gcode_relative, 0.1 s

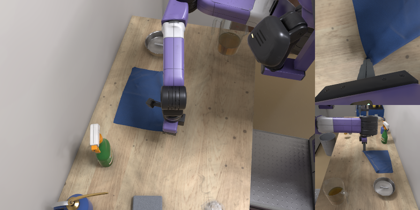R 664 233 21, 1 -6 -100, 3 -100 6, 0. Camera 608 677 950, 12 -50 -86, -98 -22 -1

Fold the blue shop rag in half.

G91 G1 X0.1 Y0.2 Z0.9
